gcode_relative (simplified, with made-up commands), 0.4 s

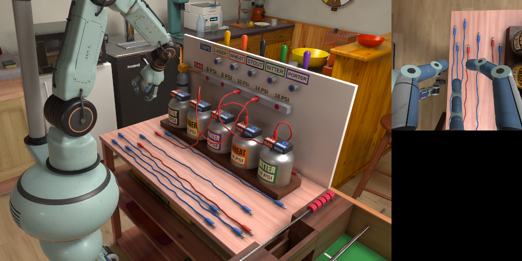R 356 188 319, -13 50 -86, 86 -38 -35, 35, tips 0 -25 146, 23 13 146, -22 13 147. Base. Camera -305 -945 844, 57 67 -47, 78 -63 3

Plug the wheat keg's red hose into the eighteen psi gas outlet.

G91 G1 X13.4 Y43.7 Z-75.0 A2.8 B9.1 C-12.7 S35.7
